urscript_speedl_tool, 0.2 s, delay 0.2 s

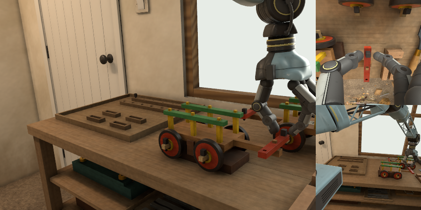R 283 246 656, 6 100 -6, 72 -8 -69, 22, tips 0 -24 176, 30 125 157, 0 22 178, -30 124 157. Camera 1181, -2 26 97, 100 6 0

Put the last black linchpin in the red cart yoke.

speedl(in_tool([0.021, -0.062, -0.086, 0.04, 0.01, -0.20]), a=5)
rq_move(218)
set_thumb([0.000, 0.000, 0.000])
set_index([0.000, 0.000, 0.000])
set_middle([0.000, 0.000, 0.000])
set_ring([0.000, 0.003, -0.006])
